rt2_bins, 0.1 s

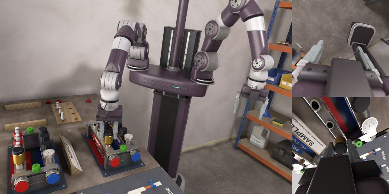R 558 -87 128, 0 0 -100, -46 89 0, 39. L 242 418 226, 0 0 -100, 0 -100 0, 94. Base. Camera 1235 276 600, -88 -30 -36, -35 93 10

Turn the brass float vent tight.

0 128 128 128 128 128 128 136 128 128 128 128 128 128 0 128 128 128
